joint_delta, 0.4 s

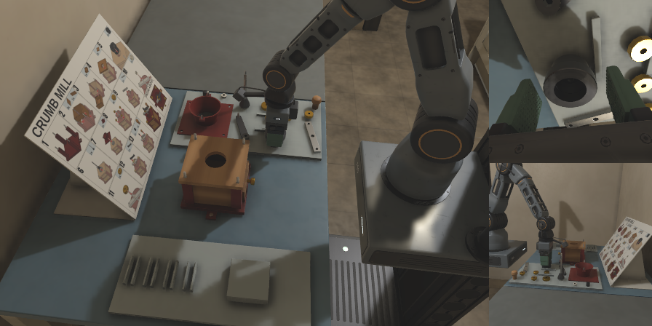R joints 19 21 127 0 32 -19, 395 -118 52, 0 0 -100, 0 -100 0, 74. Torso joints 520. Base. Camera 399 614 782, 7 -64 -77, -99 -12 2

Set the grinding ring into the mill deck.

R500509501500491500460 B500500500
